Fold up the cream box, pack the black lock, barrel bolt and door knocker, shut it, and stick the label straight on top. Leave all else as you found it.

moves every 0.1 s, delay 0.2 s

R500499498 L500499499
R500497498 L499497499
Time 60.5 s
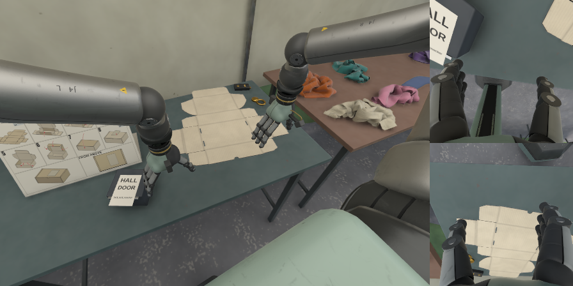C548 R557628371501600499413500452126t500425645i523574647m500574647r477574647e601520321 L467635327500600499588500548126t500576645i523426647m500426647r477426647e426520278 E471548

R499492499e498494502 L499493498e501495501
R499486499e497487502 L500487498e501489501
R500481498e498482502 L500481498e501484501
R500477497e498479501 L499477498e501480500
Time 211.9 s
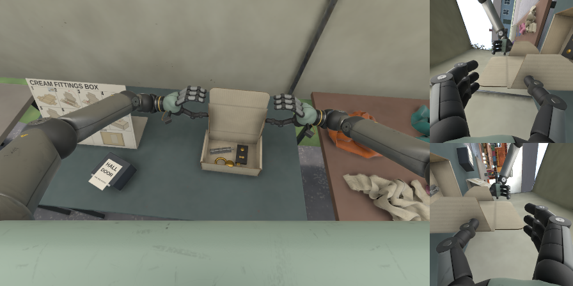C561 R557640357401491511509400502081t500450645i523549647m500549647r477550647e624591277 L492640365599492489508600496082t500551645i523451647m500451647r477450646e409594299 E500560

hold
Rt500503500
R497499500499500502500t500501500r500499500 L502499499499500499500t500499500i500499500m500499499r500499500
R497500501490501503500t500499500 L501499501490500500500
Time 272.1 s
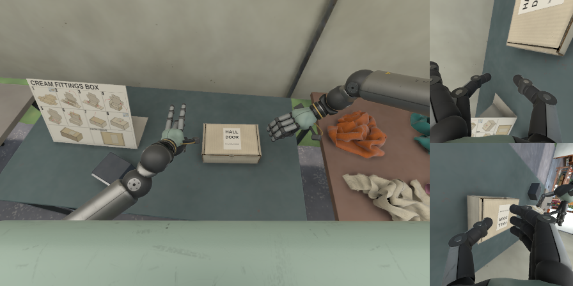C560 R561654341428566481436425483030t500475645i523523647m500523646r477523647e626561290 L473654345518561577512576436038t500529645i523397629m500474647r477399631e398624238 E500560

Lt500499500
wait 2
R499500498 L499500498
hold
R499500499
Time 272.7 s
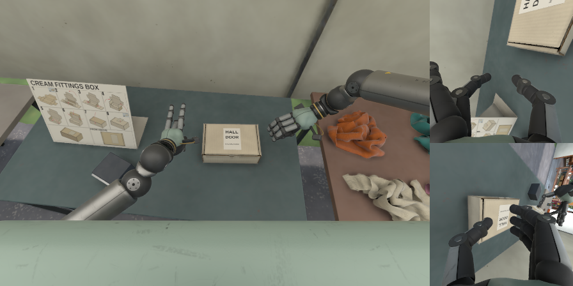C560 R561654341428566481436425483030t500475645i523523647m500523646r477523647e626561290 L473654345517561577512576436037t500528645i523397629m500474647r477399631e398624238 E500560

hold
L500500499
hold
hold
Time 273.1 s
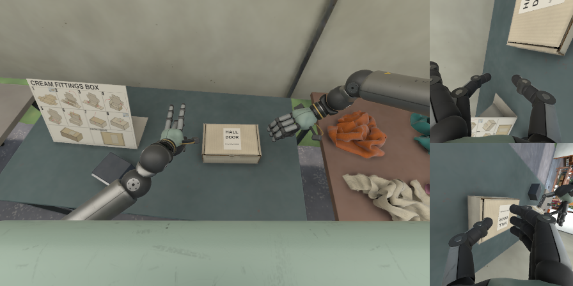C560 R561655341428566481436425483030t500475645i523523647m500523646r477523647e626561290 L472654345517561577512576436037t500528645i523397629m500474647r477399631e397624238 E500560

hold
hold
hold
hold
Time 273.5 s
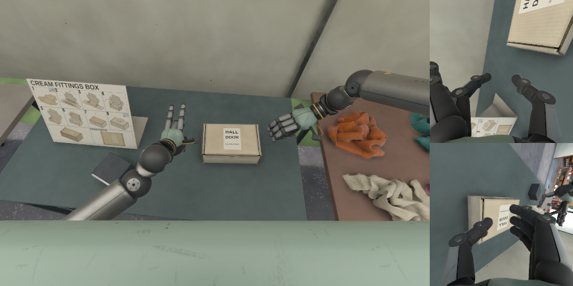C560 R561655341428566481436425483030t500475645i523523647m500523646r477523647e626561290 L473654345517561577512576436037t500528645i523397629m500474647r477399631e398624238 E500560

done
